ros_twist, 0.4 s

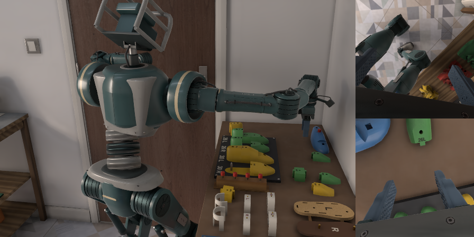R 464 -532 116, 0 1 -100, -96 -28 0, 59. L 250 120 202, 0 -1 -100, 70 -71 1, 110. Base. Camera -965 -794 716, 79 49 -36, 51 -86 -4

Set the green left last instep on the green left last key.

right_twist: {linear: {x: -0.005, y: -0.138, z: -0.064}, angular: {x: 0.01, y: 0.00, z: -0.05}}
right_gripper: {position: 0.059}
left_twist: {linear: {x: 0.000, y: 0.000, z: 0.000}, angular: {x: 0.00, y: 0.00, z: 0.00}}
left_gripper: {position: 0.110}
cmd_vel: {linear: {x: 0.000, y: 0.000}, angular: {z: 0.000}}
